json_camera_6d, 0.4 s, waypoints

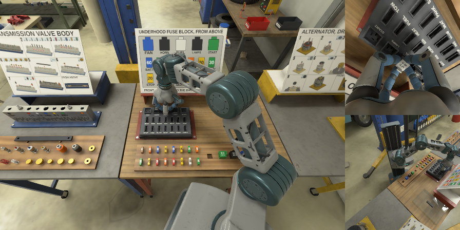R -34 -36 770, -2 57 82, -100 -2 -1, 21, tips 0 -20 157, 21 0 156, 0 21 156, -20 0 157. Base. Head 29 54. Camera 680, 0 -58 -81
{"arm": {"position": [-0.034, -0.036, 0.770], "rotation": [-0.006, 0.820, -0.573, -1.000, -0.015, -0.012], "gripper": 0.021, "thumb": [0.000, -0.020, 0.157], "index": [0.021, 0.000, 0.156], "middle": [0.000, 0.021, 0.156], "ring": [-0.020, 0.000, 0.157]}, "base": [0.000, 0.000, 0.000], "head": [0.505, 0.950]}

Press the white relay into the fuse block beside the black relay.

{"arm": {"position": [-0.035, -0.035, 0.771], "rotation": [-0.004, 0.815, -0.579, -1.000, -0.005, -0.001], "gripper": 0.024, "thumb": [0.000, -0.022, 0.157], "index": [0.023, 0.000, 0.156], "middle": [0.000, 0.023, 0.156], "ring": [-0.022, 0.000, 0.157]}, "base": [0.000, 0.000, 0.000], "head": [0.505, 0.950]}
